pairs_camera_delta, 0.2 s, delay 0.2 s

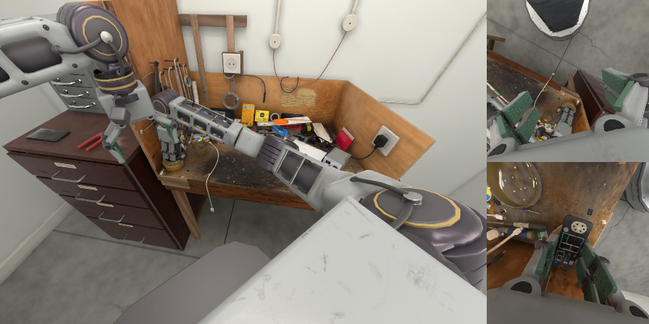R -304 -44 755, -21 67 72, -17 70 -70, 43. L -234 -37 439, 0 71 70, -81 41 -42, 112. Camera 1343, 0 -71 -70

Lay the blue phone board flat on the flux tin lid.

R: position x=+0 y=+7 z=+7 grip=-8 | L: position x=+0 y=+0 z=+0 rotation rx=+0.1 ry=+0.0 rz=+0.0
